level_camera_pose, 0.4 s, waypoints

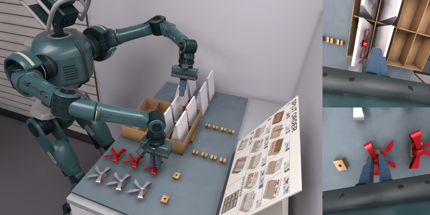R -12 736 705, 0 100 0, -92 0 39, 12. L 100 593 1009, -10 97 -24, -93 0 38, 0. Base. Camera 778, 1 55 83, 100 -1 0
R497684426500600500408500539012 L525648502490597476407500538000 B500500500

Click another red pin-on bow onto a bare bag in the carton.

R497684426500600500408500539006
